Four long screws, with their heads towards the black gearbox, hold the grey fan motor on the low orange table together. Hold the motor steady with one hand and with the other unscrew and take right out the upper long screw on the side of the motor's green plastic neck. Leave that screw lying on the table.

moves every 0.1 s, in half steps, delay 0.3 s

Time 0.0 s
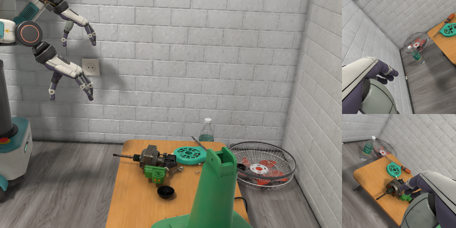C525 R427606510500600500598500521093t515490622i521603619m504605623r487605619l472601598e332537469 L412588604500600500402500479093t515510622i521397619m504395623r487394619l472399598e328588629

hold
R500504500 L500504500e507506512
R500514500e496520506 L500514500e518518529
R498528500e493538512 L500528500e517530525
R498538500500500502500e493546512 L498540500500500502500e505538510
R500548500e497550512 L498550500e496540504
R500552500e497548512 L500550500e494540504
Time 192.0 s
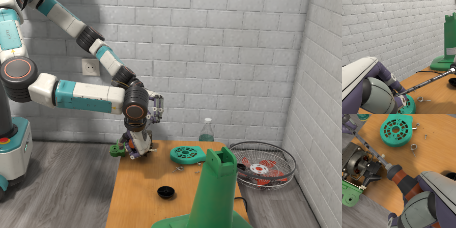C525 R469647500436570531576564511000t517542619i517533575m505528574r492525570l481529565e400585483 L490638540521579443413542527000t515456621i520445621m505452621r487453619l472450606e415593640

Rt510529477i500496500r498503497l501500498
Rt509528477r498504497l501501500
Rt506528476r498503498l500501502
hold
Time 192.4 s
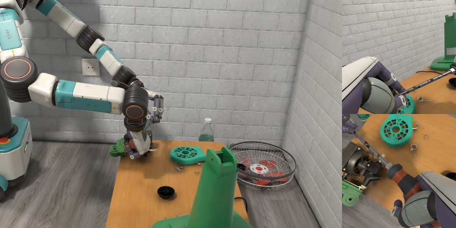C525 R469647500436570531576564511000t521556611i519536573m506528574r492525568l481528563e400585483 L490638540521579443413542527000t515456621i520445621m505452621r487453619l472450606e415593640

Rt500513484r501497500l501500501
Rt500514484r503495499 Lt500483492i499516494m500504498
Rt499515482r504494497 Lt500494497i500505498m500501499
Rt498517480r503495497 Lt500501500i501500500m500499500
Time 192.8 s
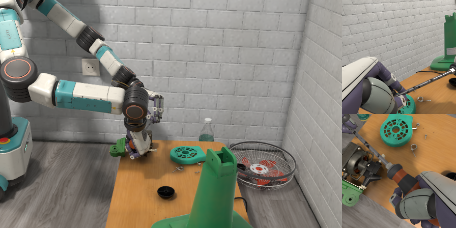C525 R469647500436570531576564511000t534570600i519535575m506528574r490528568l480528564e400585483 L490638540521579443413542527000t515456621i520445621m505452621r487453619l472450606e415593640

Rt496518478r501498497 Li502499501r500499500l500499500
Rt495519476r498502498l501501499 Lt500501500i501500500r500498500l500498500
Lt500501500m500499500
Lt500503500i501499500m500497499r500496500l500496501
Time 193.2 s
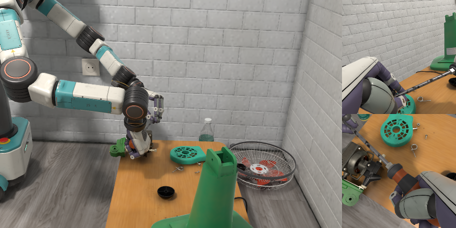C525 R469647500436571531576564511000t536573594i519534575m506528574r494522568l481528565e400585483 L490638540521579443413542527000t515457621i520444621m504451622r487453619l472450606e415593640

Rt497508489r498505501l501500500 Lt500507500i500494501m500491500r500493501l500493501
Rt496509488r497506502 Lt500510500i500489501m500487500r500485500l500486501
Rt496510487r497506502 Lt500513501i500487501m500485502r500484500l500488501
Rt495513484 Lt500513501i500489500m500486501r500484500l500487500
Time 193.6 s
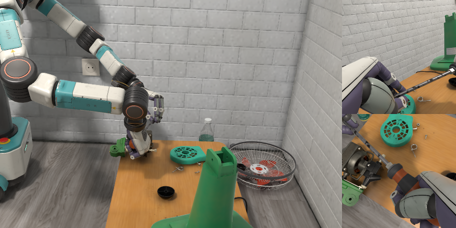C525 R469647500436571531576564511000t535574593i519534575m506528574r493524568l481529564e400585483 L490638540521579443413542527000t515460621i521442622m504448621r487449619l472447607e415593640

Rt495515481r500499499 Lt500513501i500490500m500488501r500491500l500487499
Rt495517478r501496498l501500500 Lt500512500i500491500m500488500r500489500l501490499
Rt495518476r502496497 Lt500512500i500490500m500489500r500488499l501488498
Rt495520473 Lt500512500i500489500m500489500r500486499l500488497
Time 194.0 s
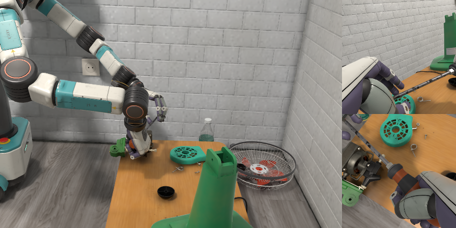C525 R469647500436571531576564511000t535573593i519533575m506528574r490530571l481529564e400585483 L490638540521579443413542527027t515472622i521429623m504433623r487433620l472433608e415593640

Rt495521471 Lt500512500i500489499m500489500r500488500l500488497
Rr500499498 Lt500511500i500489499m500489500r500489500l500489496
Rr500499497 Lt500511500i500490498m500489500r500489500l500492497
Rr499498495l501501499 Lt500511500i501490498m500489500r500490500l500492496
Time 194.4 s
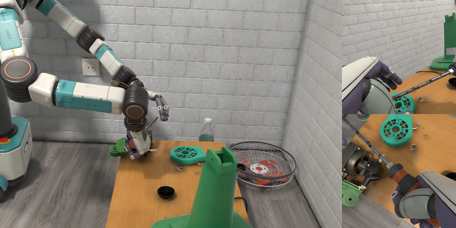C525 R469647500436570531576564511000t535574593i519534575m506528574r492527570l481528564e400585483 L490638540521579443413542527055t515487622i521416623m504418623r487418619l472418606e415593640

Rt495520471 Lr500492500l500494497
Rr499499495 Li500498500
hold
hold
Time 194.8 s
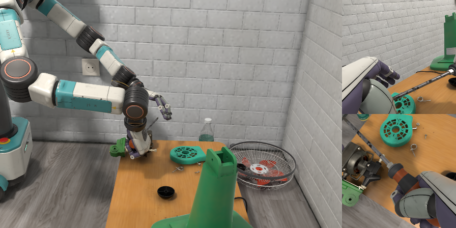C525 R469647500436570531576564511000t535575593i519534575m506528574r492526569l481528564e400585483 L490638540521579443413542527082t515501622i521403621m504404623r487404619l472406602e415593640

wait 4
R498498496
R497498488
R495498478
R492496470
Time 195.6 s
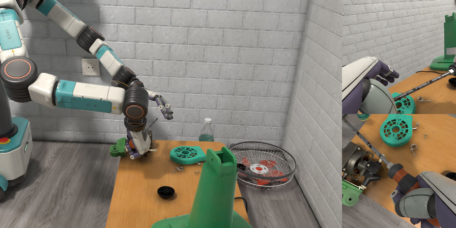C525 R469647500436570531576564511000t535575592i519534575m506528574r491525568l481529563e400585483 L490638540521579443413542527090t515505622i521401621m504400623r487399619l472402600e415593640

R490496463 L498498502500498502500
R490498461 L496500504502496506500
R492506462500494496500 L492502508501494510500
R496514466500488492500 L489502511503490514500
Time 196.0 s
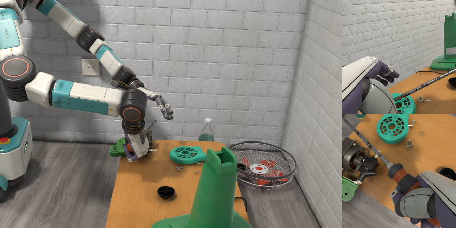C525 R467647495436571531576564511000t535575592i519534575m506528574r491525568l481529563e400584481 L490638540520579443413542527090t515505622i521401621m504400623r487399619l472402600e415593640

R498526468501482486500 L487502513503488516500
R500536470503476482500 L487502513503488518500
R501540472503474480500 L487502515503488518500
R501540474501476480500 L487502513503488518500
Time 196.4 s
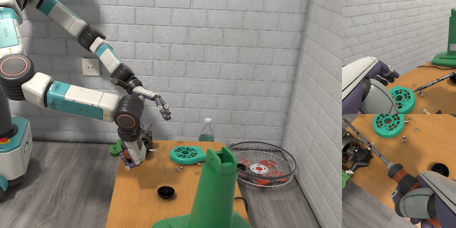C525 R466650487437573528578561516000t535575592i519534575m506528574r491525568l481529563e399583481 L488639542517582445408533522090t515505622i521401621m504400623r487399619l472402600e416592642

R501536482501480484500 L487502513503488518500
R500532492501486488500 L487502513505488518500
R498526504500492492500 L487502515505488518500e508490506
R495524510500498494500 L485502515503488518500e506490506
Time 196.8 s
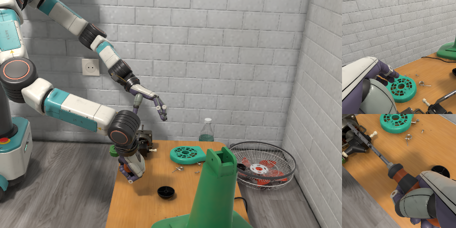C525 R467660480445581517581548533000t535575592i519534575m506528574r491525568l481529563e400586483 L484640545509585448402518512090t515505622i521401621m504400623r487399619l472402600e417590644

R497520514500500496500 L487504515503488518500e504494504
R497518514500500496500 L487502511503488518500
R497514510 L487504509503488516500
R498506504 L490504507503492512500
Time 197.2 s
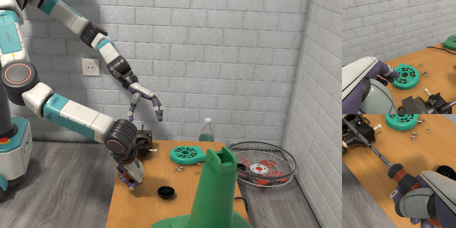C525 R466665481448584516582545536000t535575592i519534575m506528574r491525568l481529563e400588485 L482641548503587451400505504090t515505622i521401621m504400623r487399619l472402600e418589646

R500502502 L492510502502496508500
L496512498502496504500
R500498500 L498512494
L500512494500500500500
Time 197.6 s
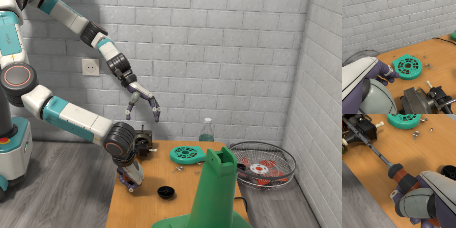C525 R466668483449584516583544536000t535575592i519534575m506528574r491525568l481529563e399590486 L479643550496588453400494496090t515505622i521401621m504400623r487399619l472402600e418589645

L498512492
L498512492
L498508494
L500506498
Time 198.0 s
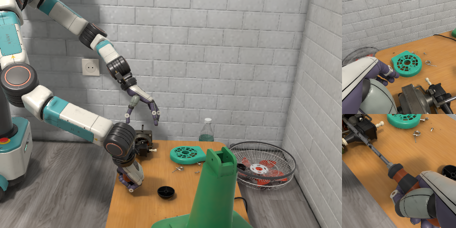C525 R466668483449584516583544536000t535575592i519534575m506528574r491525568l481529563e399590486 L479645549496588453400493495090t515505622i521401621m504400623r487399619l472402600e417590643

L500510496
L498516492
L497518488
L499518488
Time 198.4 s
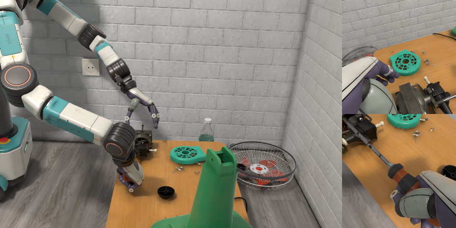C525 R466668483449584516583544536000t535575592i519534575m506528574r491525568l481529563e399590486 L479648548496588453400493495090t515505622i521401621m504400623r487399619l472402600e417590641

L499518490
L498518492e499500486
L499518490
L501516490
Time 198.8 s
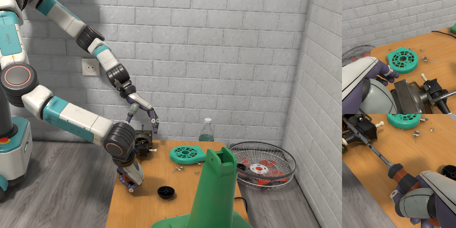C525 R466668483449584516583544536000t535575592i519534575m506528574r491525568l481529563e399590486 L478652545496588453400493495090t515505622i521401621m504400623r487399619l472402600e415592638

L498510494
hold
hold
hold
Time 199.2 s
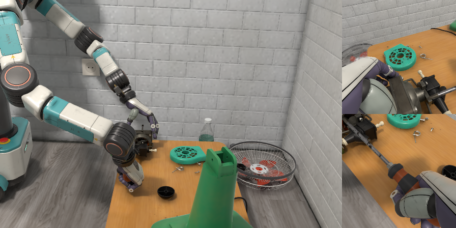C525 R466668483449584516583544536000t535575592i519534575m506528574r491525568l481529563e399590486 L478656543496588453400493495090t515505622i521401620m504400623r487399619l472402600e414592634

Lt500498500m500503500r500503500l500502501
Lt500496500m500504500r500505500l500504502
Lm500504500
Lt500496500m500505500r500505500l500503501
Lt500496500m500505500r500505500l500504502
Lt500496500m499500500r500505500l500502501
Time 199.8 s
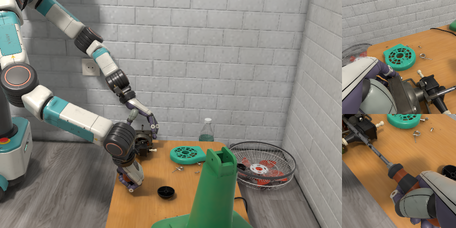C525 R466668483449584516583544536000t535575592i519534575m506528574r491525568l481529563e399590486 L478656543496588453400493496087t515504622i521401620m504403623r487403620l472404602e414593634

Lt500496500m500499500r500499500
Lt500496500l500502501
Lt500496500l500504501
hold
Lt500494500i500504501m500502500r500501500l500498499
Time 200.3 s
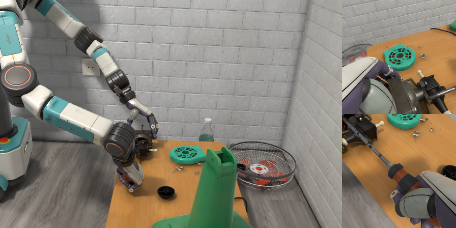C525 R466668483449584516583544536000t535575592i519534575m506528574r491525568l481529563e399590486 L478656543496588453400493496080t515497622i521401620m504404623r487405619l472408603e414593634

Lt501475498i500514503m500508500r500504501
Lt503458492i500523503m500514500r501506501
Lt504453488i499525502m500515499r501507501
Lt504452487i499526502m500516499
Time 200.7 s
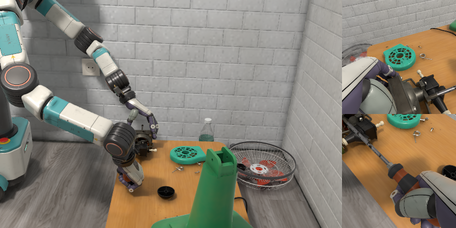C525 R466668483449584516583544536000t535575592i519534575m506528574r491525568l481529563e399590486 L478656543496588453400493495076t515495622i521403621m504405623r487405619l472409603e414593634

Ll500501501
hold
Lt503452486r500505500
hold
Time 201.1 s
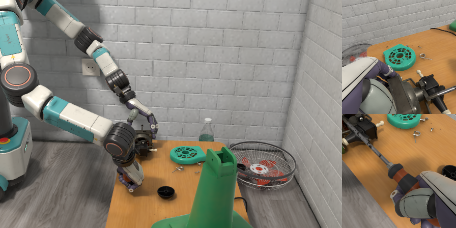C525 R466668483449584516583544536000t535575592i519534575m506528574r491525568l481529563e399590486 L478656543496588453400493496073t515494623i521404621m504406623r488407620l472408603e414593634

hold
L498502500m501516499r500507500
L498504500
L498506498
L496508498
L496510500
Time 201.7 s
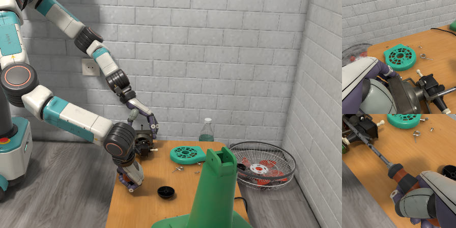C525 R466668483449584516583544536000t535575592i519534575m506528574r491525568l481529563e399590486 L478656543496588453400493495073t516493623i521404621m504406623r488407619l472409604e414592634

Lt501453485r500508501
hold
hold
Rt501506490r501501502l501500501
Rt503507489r501502502 Lr499507500
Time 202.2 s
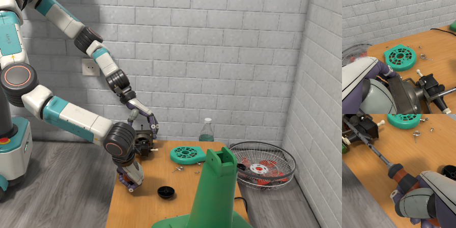C525 R466668483449584516583544536000t535575592i519534575m506528574r491525568l481529563e399590486 L479656543496588453400493496073t516493623i521404621m504406623r488408620l472409604e414593634

Rt501507489r501502502
Rt498509487i500497498
Rt494509487i500496496r500501498l501500500
Rt493510486i501495495r499500496l501500499
Rt493511484i501495494r498499495 Lt499453486i500526502r500508501
